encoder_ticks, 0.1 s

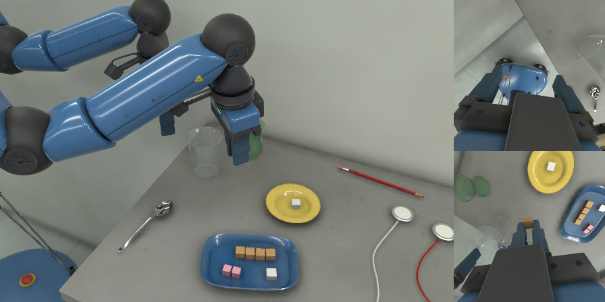R joints 5 31 87 6 -111 -5, 621 -240 124, 11 9 -99, 5 -100 -8, 15. L joints -27 27 85 0 -112 27, 532 -14 79, 0 0 -100, 0 -100 0, 94. Torso joints 659. Camera 408 -773 589, 26 73 -63, 94 -34 0
2103,2401,3033,2116,781,1990,15,1741,2357,3016,2048,771,2355,94,659

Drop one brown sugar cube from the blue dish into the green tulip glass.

2065,2438,2981,2130,805,1935,0,1741,2357,3016,2048,771,2355,94,659
